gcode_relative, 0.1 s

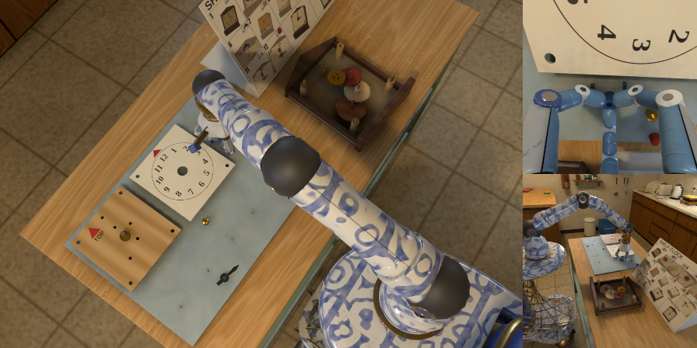R 628 -101 20, 0 0 -100, 88 -48 0, 11, tips 0 -15 133, 11 6 133, -12 6 133. Base. Camera 209 279 1213, 22 -28 -93, -82 -57 -3

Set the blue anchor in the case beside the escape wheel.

G91 G1 X0.0 Y0.0 Z0.0 A0.0 B0.0 C0.0 S0.0
